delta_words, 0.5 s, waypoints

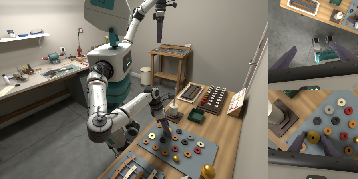R 161 586 567, 37 93 -3, -7 0 -100, 60. L 165 164 980, 0 100 0, -22 0 -98, 128. Base. Camera 604, -3 49 87, 100 5 0

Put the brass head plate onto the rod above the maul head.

R down 1 close 40 L right 0 B500500500
